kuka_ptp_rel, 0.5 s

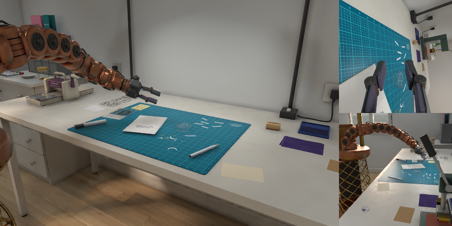R joints -44 27 -11 10 -74 23 -136, 668 523 849, 91 -19 -37, 28 -37 89, 34. Torso joints 566. Camera 487 -606 1157, 20 93 -32, 98 -21 0

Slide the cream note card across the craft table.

PTP_REL {A1 17.63, A2 -6.32, A3 -6.39, A4 7.02, A5 6.37, A6 -11.07, A7 27.34}
GRIP(37.7)
SET_torso({t1 -1.4})
